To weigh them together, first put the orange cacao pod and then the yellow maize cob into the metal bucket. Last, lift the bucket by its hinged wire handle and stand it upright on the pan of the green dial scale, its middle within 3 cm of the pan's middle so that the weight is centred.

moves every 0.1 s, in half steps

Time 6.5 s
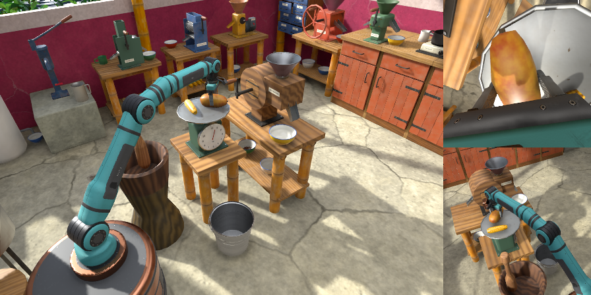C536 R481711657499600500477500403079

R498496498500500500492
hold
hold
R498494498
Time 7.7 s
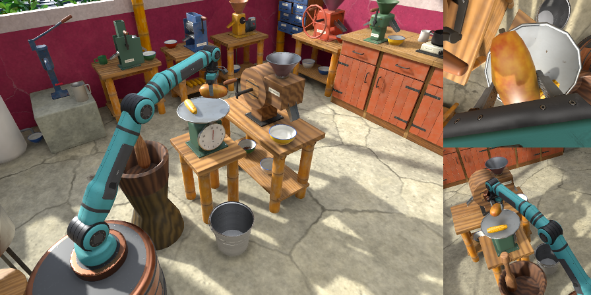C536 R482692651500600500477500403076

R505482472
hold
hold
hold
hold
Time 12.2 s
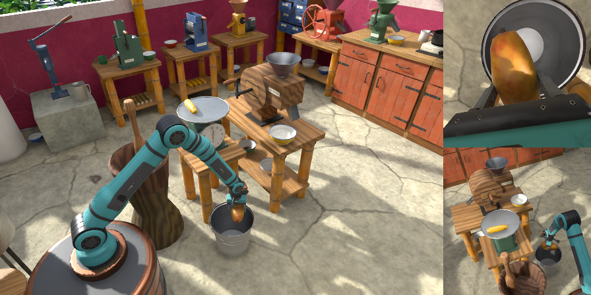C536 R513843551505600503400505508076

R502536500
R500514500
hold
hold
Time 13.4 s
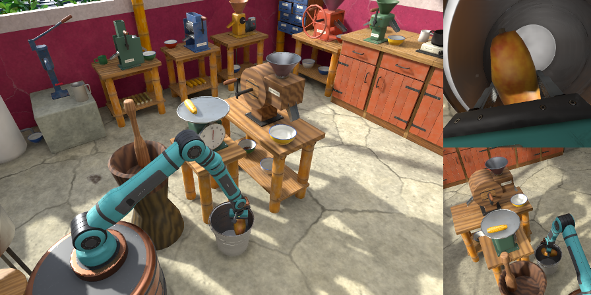C536 R516874551506600503401505510076

R498636500
R498634500
R498632498
R500622500
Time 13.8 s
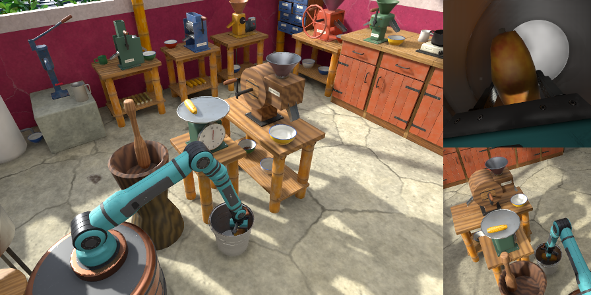C536 R516900550506600503401505510076

R498602498
R498578500
R498552500
R500538500502500500512
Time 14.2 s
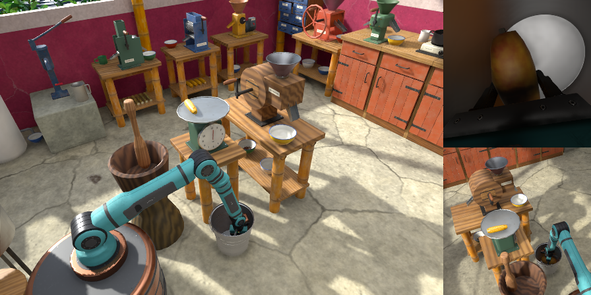C536 R515914550506600503401505510076

R500520500
hold
hold
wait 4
R502496502
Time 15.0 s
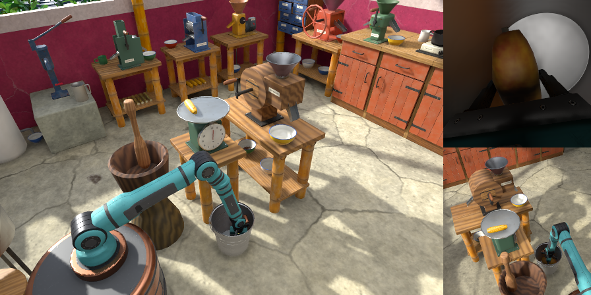C536 R516916550506600504401505510088

hold
hold
hold
hold
R500474500
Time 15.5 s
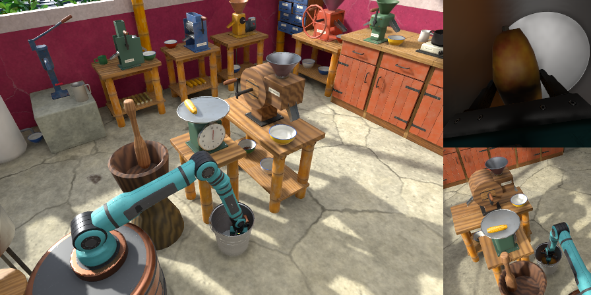C536 R516916551506600504401505510088

R500448500
R500414500
R500392500
R500372500
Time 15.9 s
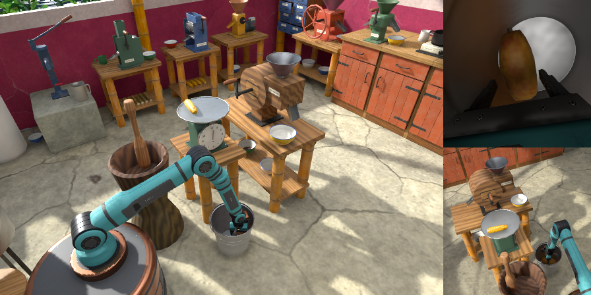C536 R516903551506600504401505510088

R500358500
R498352500
R494348500498500500500
R488350502498498500500
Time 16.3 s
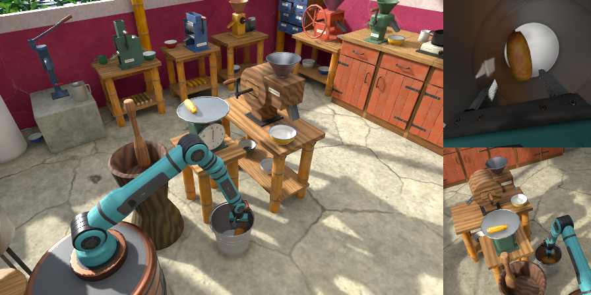C536 R516882551506600504401506510088

R482350501498496500500
R476350501498494502500
R474350503500492502500
R474350503500492502500
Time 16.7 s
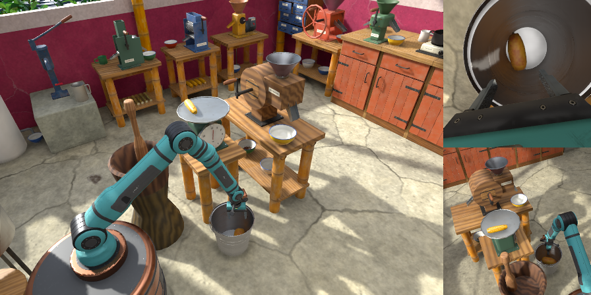C536 R512855551506600503400505506088

R474352503500492502500
R478350501498492502500
R480350501498492500469
R484350502498492500500
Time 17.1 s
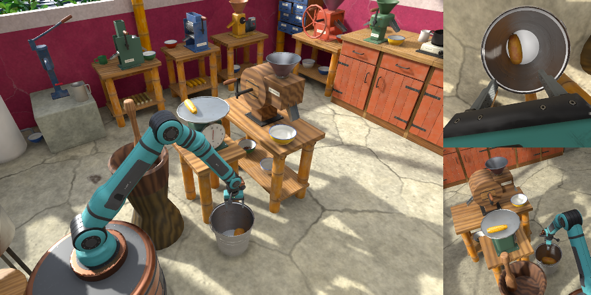C536 R509834552505600503400505502085

R486350502498492500500
R490350500498492502500
R494348500500492502500
R496348500500492502500
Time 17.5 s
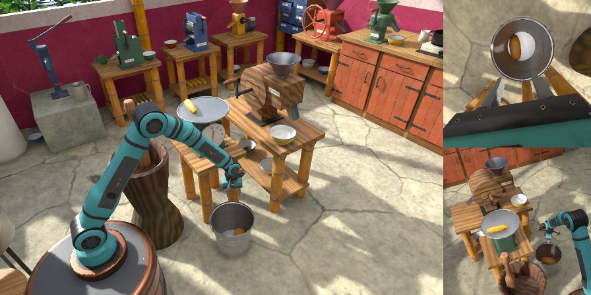C536 R507806552505600503400505497057

R498348500500492502500
R498350500
R498350500498494500500
R498348502498492500500
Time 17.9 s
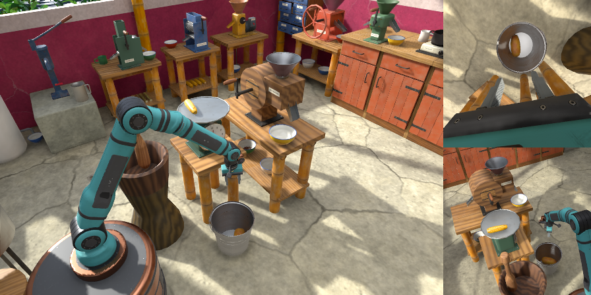C536 R507782552504600502400504493057

R496348504498492500500
R494348508500492502500
R490350514500492502500
R485352522500490502500
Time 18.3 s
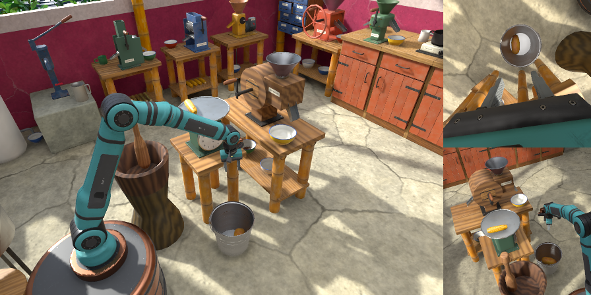C536 R506757553503600502401503488057

R479354527498490500500
R475356535498490500500
R471360543498490500500
R464364555500490502500
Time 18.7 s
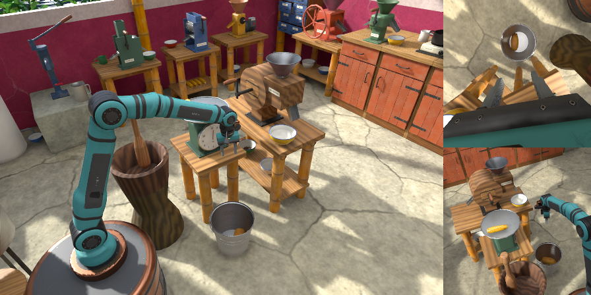C536 R502734560503600501402503482057

R458372565500490502500
R452380575500490502500
R446388582500488502500
R439400592500488502500
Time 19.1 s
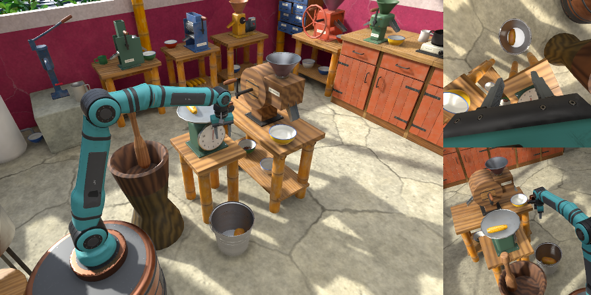C536 R494714572502600501403502476057

R435412600500490502500
R429424608500490502500
R427434614500490500500
R425446618500490500500
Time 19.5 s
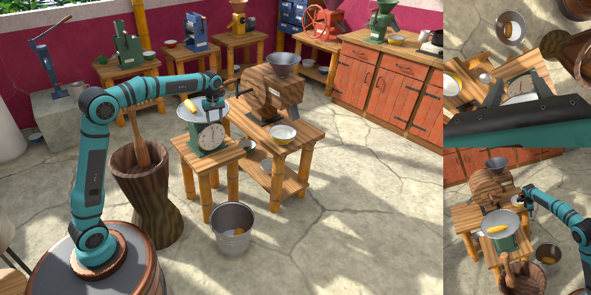C536 R483702590501600501404502471057

R422456620500490502500
R422468622500490502500
R420476622500492502500
R418482624500492502500
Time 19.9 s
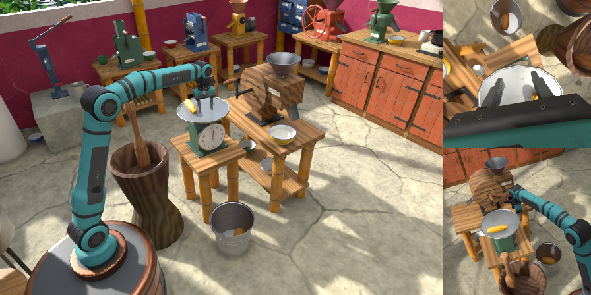C536 R472697607501600500406501466057

R418490624500492502500
R418494626500492502500
R420498624500492500500
R422500622502492500500
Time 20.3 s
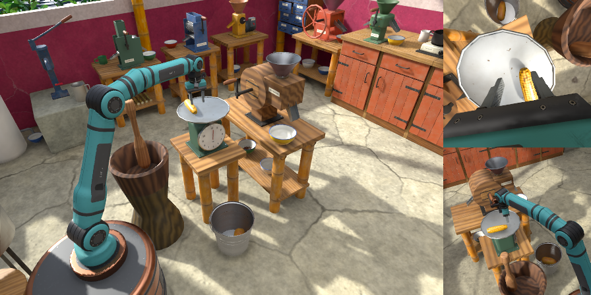C536 R458696631500600499408500461057

R427500612502492500500
R441500590
R456500565500496502500
R475498535
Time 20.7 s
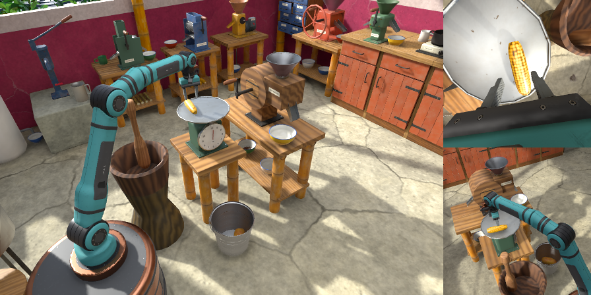C536 R448697645500600500409500458057

R488498516
hold
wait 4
R498498496
hold
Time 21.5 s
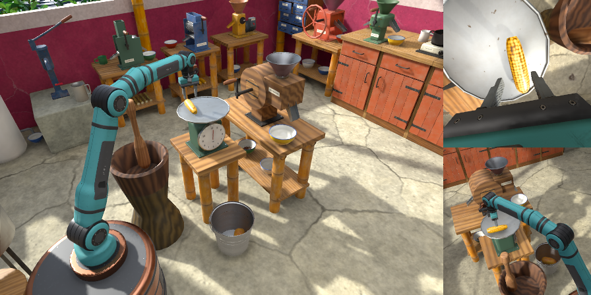C536 R448697647499600500409499458057

hold
hold
hold
R496520498
R494542498
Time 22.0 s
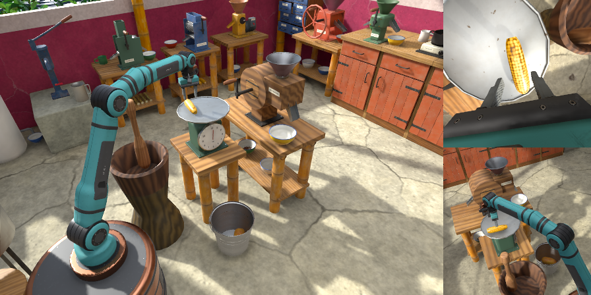C536 R447699646499600500409499458057

R494568500
R496576500
R498572498
R498560498
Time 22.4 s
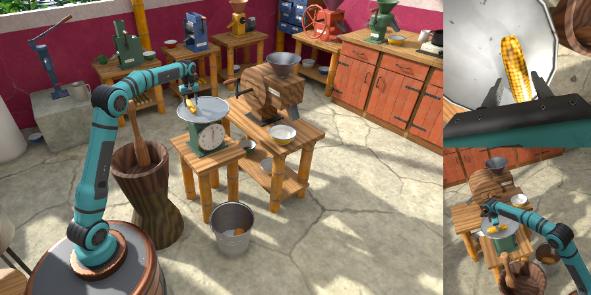C536 R447711646499600499409499458057

R498536498
hold
hold
R500498498502498500495
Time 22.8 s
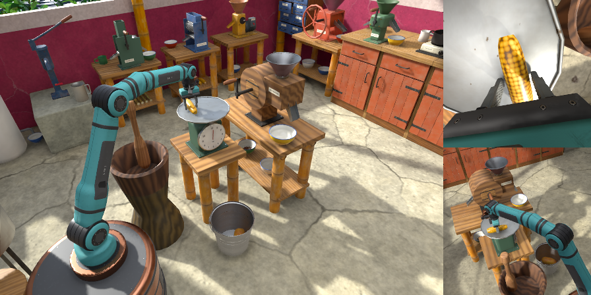C536 R447715646500600500409499458057

hold
R500498498500500500495
R498496498500500500495
R498496500500500500495
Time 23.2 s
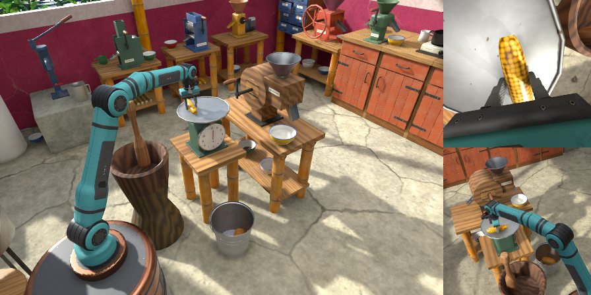C536 R447715646499600500409499458044

R498496500500500500495
R498496498500500500495
R500498498500500500495
R500498498500500500495
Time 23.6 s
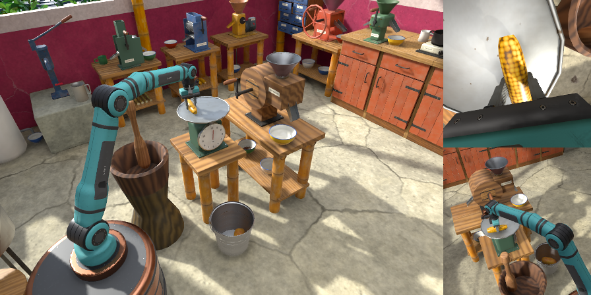C536 R447715646499600500409499458038

hold
R498494498500500498495
R500474498500500498505
R500452496500500500505
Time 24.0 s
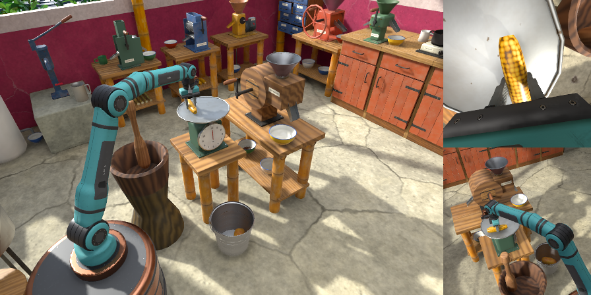C536 R447713646500600500409500458037

R509426482
R519414467500500500505
R523428457
R523450459
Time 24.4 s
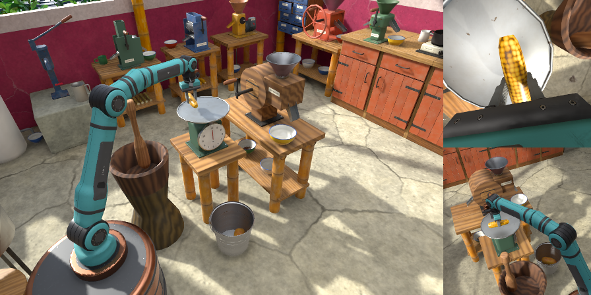C536 R450701641500600500409500458037

R517476472
hold
R502494494
hold
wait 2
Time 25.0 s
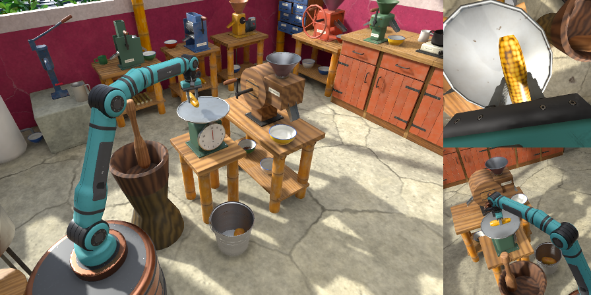C536 R452699639500600500409500458037

R511496478500502500500
R525496455500504500500
R544494421500506500500
R559494398500506502500
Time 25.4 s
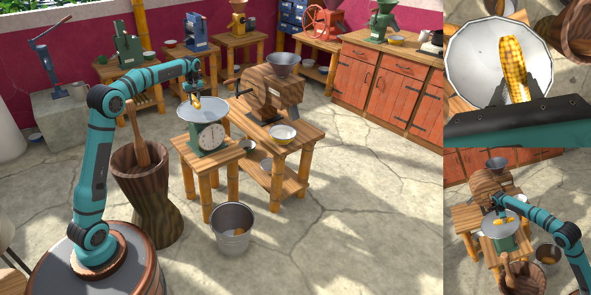C536 R455699633500600500409499459037

R569496382500508502500
R574498374500510502500
R576504372500510500500
R574508372498510500500
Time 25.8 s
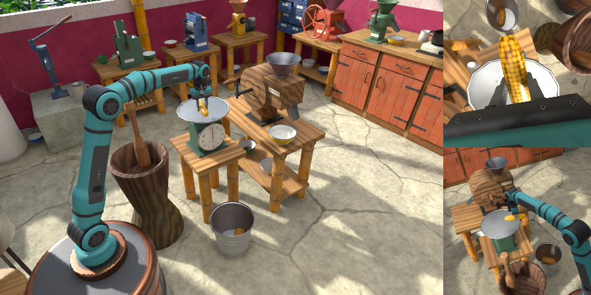C536 R469700611498600500407498464037

R574518372498510500500
R572524374498510500500
R570536376498512500500
R566546378498512500500
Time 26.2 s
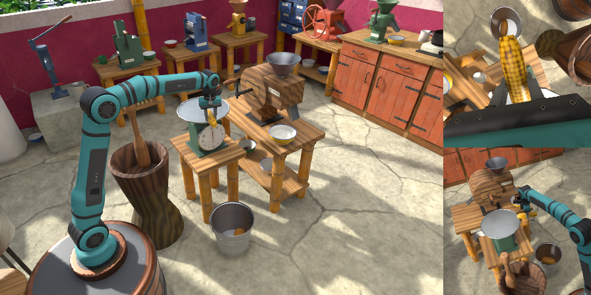C536 R479704593498600500405498469037

R563558382498512500500
R559570388498512502500
R555584396498514502500
R549596403496514502500
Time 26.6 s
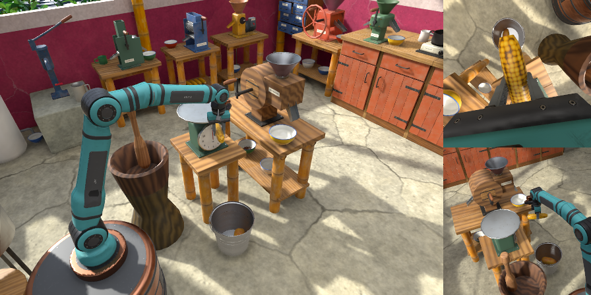C536 R491717572496600499403496478037

R543608413496514500500
R536616423498512500500
R528624435498512500500
R522628445498512500500
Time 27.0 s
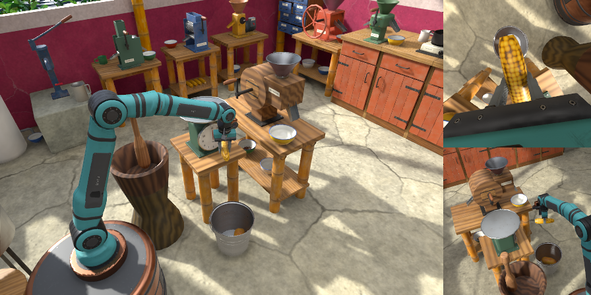C536 R497737560495600498401495485037

R515634454498512500500
R509638462498512500500
R503640472498510500500
R499642480498510500500
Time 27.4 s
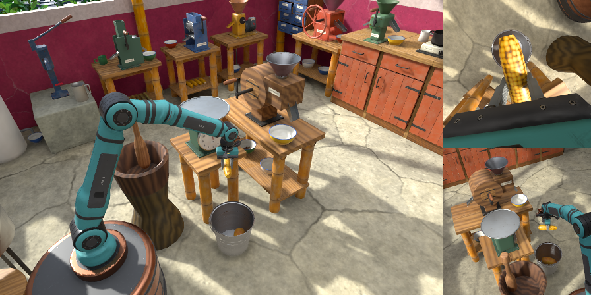C536 R499761554495600497401495491037

R496642488500510500500
R492644492500510502500
R490644496500510502500
R488644498498508500500
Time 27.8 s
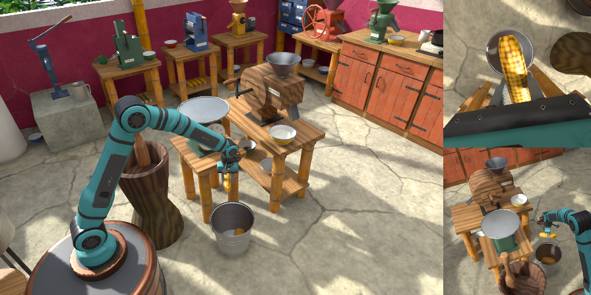C536 R498782553494600497400494496037

R488642500498508500500
R486644500498508500500
R488644500500510500500
R488644500500510500500
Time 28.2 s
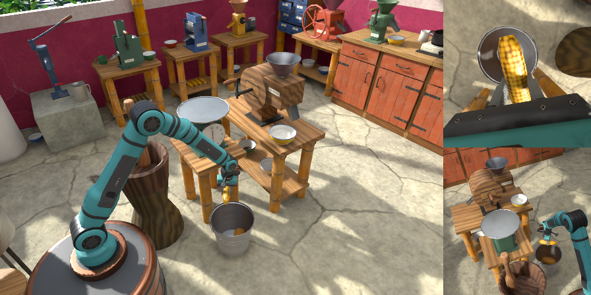C536 R497810553493600496400493502037

R488644500500510500500
R488642502500508500500
R488638502500508500500
R488628502500508500500
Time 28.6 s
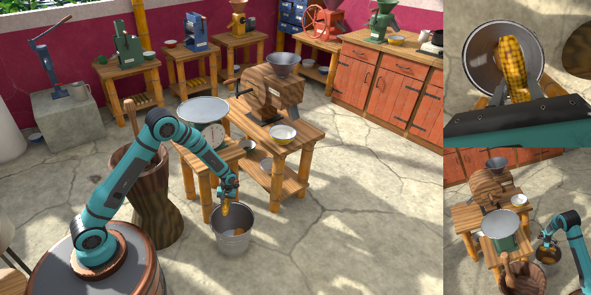C536 R495834553492600496401493507037

R490602500
R492574500498504500500
R496538500
R498516500500502500500
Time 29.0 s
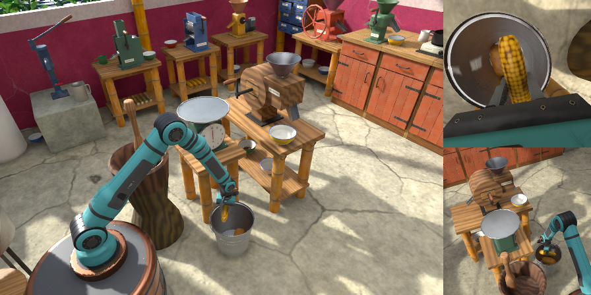C536 R494847553492600495401493510037

hold
hold
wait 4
R500494502
hold
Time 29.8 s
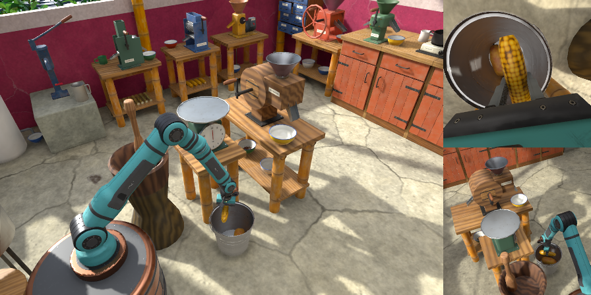C536 R494847553492600496401492510037

hold
hold
R498518500
R498546500
R498584500
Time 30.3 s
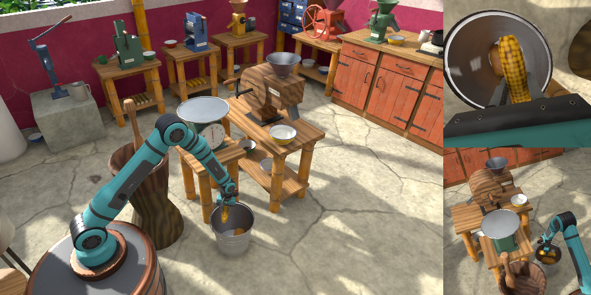C536 R494850553492600496401492510037

R500610500
R498630498
R500638500
R500640500
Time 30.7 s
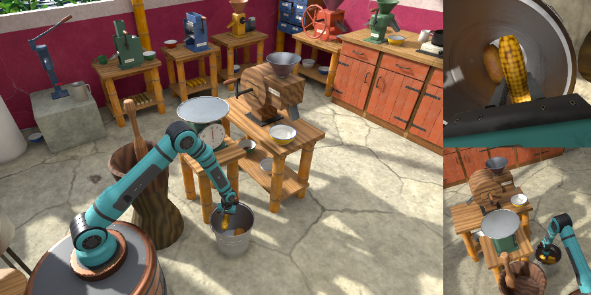C536 R494870553492600495401492510037

R498640500
R498640500
R498640500
R500638500
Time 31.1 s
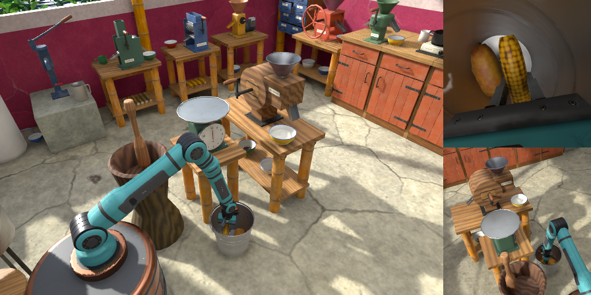C536 R494894553492600495401492510037

R500632500
R498610498
R500584500
R500558500
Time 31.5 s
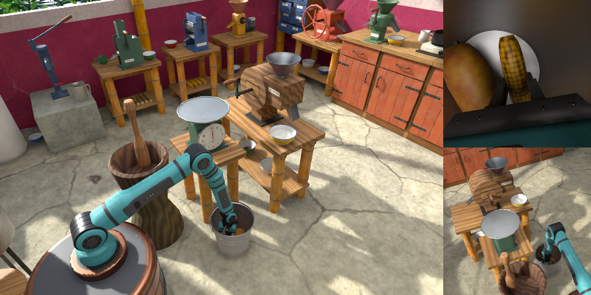C536 R493912553492600495401492510037

R500540500500500498511
R500522500
hold
R500500500
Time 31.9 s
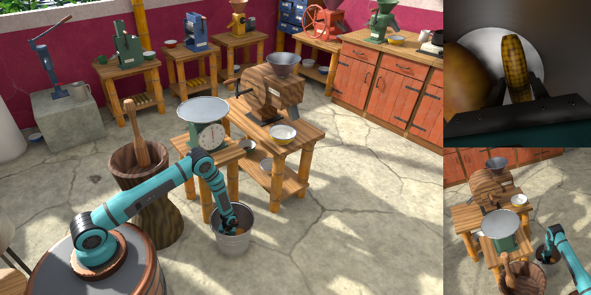C536 R493919553492600495401493510048

hold
hold
R500474500
R500450500
R502418500
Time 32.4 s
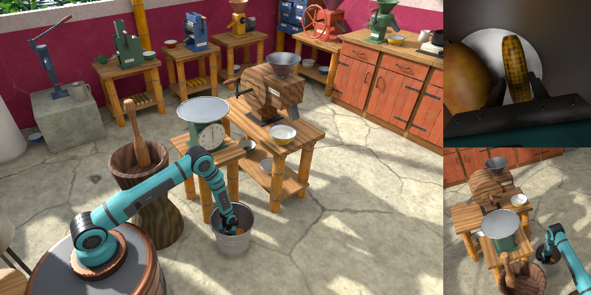C536 R494915553493600495401493510048

R500398500
R500380500
R500366500
R498358502502504498500
